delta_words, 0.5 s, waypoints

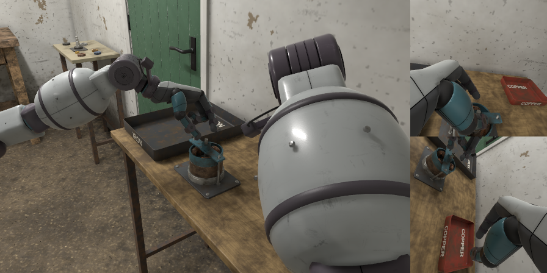R 215 323 520, 50 86 3, -7 1 100, 10, tips 21 36 153, 23 79 155, 9 55 93. L 0 385 751, 48 71 -51, -73 0 -68, 22, tips 21 -29 153, 22 -88 155, 9 -54 92. Camera 532, 0 48 88, 100 -1 0

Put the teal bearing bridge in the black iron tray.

R right 0 open 1t500500500i500500500m500500500 L left 1 down 39 near 1 open 1t500500500i500500500m500500500
